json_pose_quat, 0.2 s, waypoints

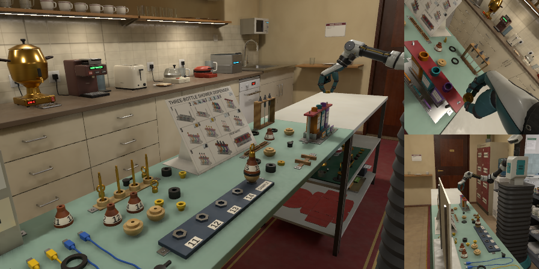R 515 -461 208, 0 0 -100, 94 34 0, 18, tips 14 28 124, 24 62 126, 6 61 125, -10 43 56, -22 41 51. Base. Camera 66 1138 459, 60 -74 -29, -78 -62 -3
{"arm": {"position": [0.515, -0.461, 0.208], "rotation": [0.001, -0.576, -0.817, 0.000], "gripper": 0.018, "thumb": [0.014, 0.028, 0.124], "index": [0.024, 0.062, 0.126], "middle": [0.006, 0.061, 0.125], "ring": [-0.010, 0.043, 0.056], "little": [-0.022, 0.041, 0.051]}, "base": [0.000, 0.000, 0.000]}

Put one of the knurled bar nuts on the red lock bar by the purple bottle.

{"arm": {"gripper": 0.003, "thumb": [0.016, 0.041, 0.120], "index": [0.022, 0.053, 0.123], "middle": [0.006, 0.056, 0.123], "ring": [-0.010, 0.042, 0.056], "little": [-0.021, 0.041, 0.051]}}
